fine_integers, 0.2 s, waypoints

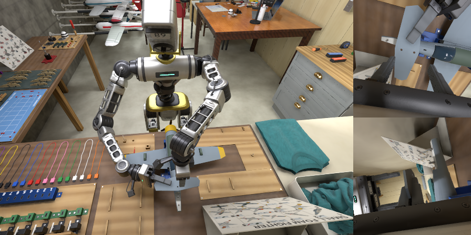R 579 -36 155, 42 91 0, 1 0 -100, 3. L 568 15 201, 0 0 -100, -100 0 0, 72. Base. Camera 870 -34 851, -69 7 -72, 11 99 0
57927,-3619,15461,-15476,3321,-3428,263,56836,1502,20134,-22187,22213,10,7181,0,0,0

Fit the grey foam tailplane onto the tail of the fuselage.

60909,-3941,14461,-15509,3451,-3429,0,56875,1477,20095,-22368,22183,77,7181,47,4,-6
